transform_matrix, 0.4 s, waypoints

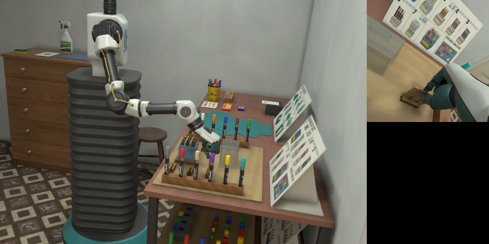R 522 -461 104, 6 -1 -100, 97 -25 6, 0, tips 15 38 125, 16 54 126, 7 44 74, -10 40 66, -21 39 60. Base. Camera 411 -1879 731, -1 95 -32, 100 3 7
matrix: 0.254 0.966 0.057 0.522 0.967 -0.254 -0.012 -0.461 0.003 0.058 -0.998 0.104; gripper: 0.000; thumb: 0.015 0.038 0.125; index: 0.016 0.054 0.126; middle: 0.007 0.044 0.074; ring: -0.010 0.040 0.066; little: -0.021 0.039 0.060
base: 0.000 0.000 0.000

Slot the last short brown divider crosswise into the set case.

matrix: 0.254 0.966 0.056 0.522 0.967 -0.254 -0.011 -0.461 0.003 0.057 -0.998 0.112; thumb: 0.016 0.045 0.123; index: 0.017 0.047 0.124; middle: 0.007 0.044 0.070; ring: -0.010 0.040 0.063; little: -0.021 0.039 0.057
